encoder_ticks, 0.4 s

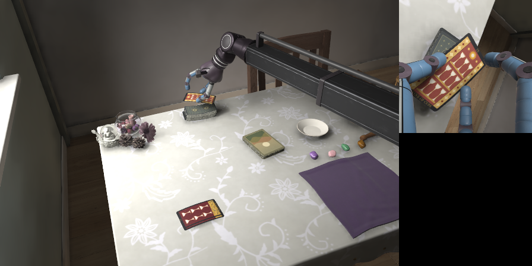R joints 74 271 278 26 -65 10, 445 -1024 104, 50 -29 -82, -9 -95 29, 58, tips 0 -37 146, 32 18 147, -32 19 147. Torso joints 574. Camera 765 121 779, -22 -78 -59, -95 31 -6
2891,271,278,2345,1307,2167,58,0,-37,146,32,18,147,-32,19,147,574

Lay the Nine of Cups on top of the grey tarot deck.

2880,273,278,2285,1309,2255,43,0,-33,146,33,19,147,-30,14,146,574
